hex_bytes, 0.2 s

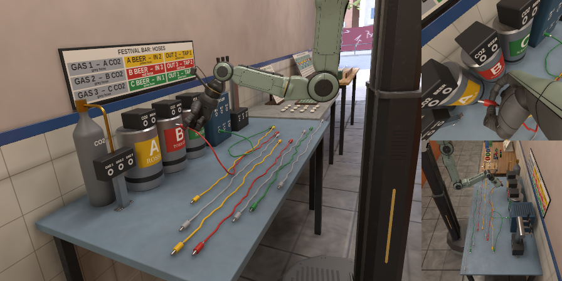R -128 292 1066, -59 60 -54, -14 58 80, 1, tips 23 41 128, 29 69 131, 8 54 76, -14 52 67. Base. Camera 1309, -3 31 95, 100 9 0

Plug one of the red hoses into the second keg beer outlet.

85F90765678F868A2BFFF80081B7F48047E67E8800800800800800800800800800
